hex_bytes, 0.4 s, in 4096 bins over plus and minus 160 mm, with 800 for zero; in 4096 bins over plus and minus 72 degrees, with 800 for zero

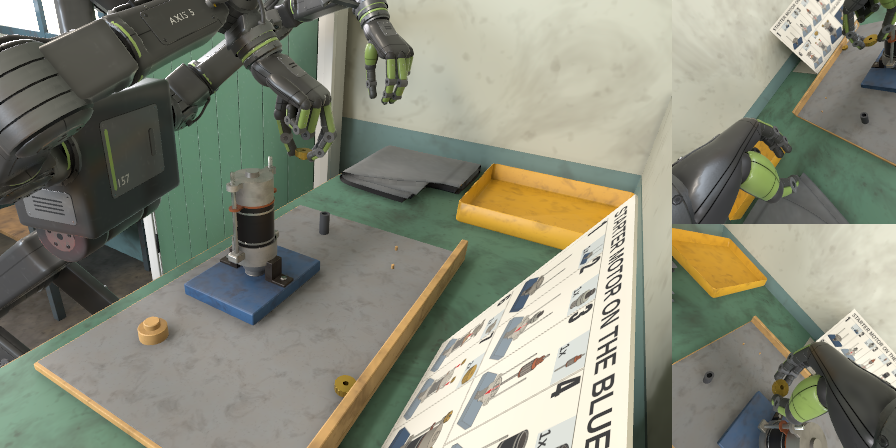R -38 221 674, 0 100 0, 96 0 -29, 18, tips 15 30 124, 24 62 125, 6 64 125, -10 43 56, -22 42 51. L 100 188 945, 0 100 0, -56 0 83, 33, tips 15 -23 125, 24 -70 125, 6 -71 125, -10 -40 66, -22 -39 59. Base. Camera 427, 2 46 89, 100 -5 0

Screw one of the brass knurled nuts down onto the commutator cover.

5F76A46A7809805681F818008008008008008008008008008008008008008008008047FE7FF800800800A9D800800800800800800800800800800800800800800800800800800
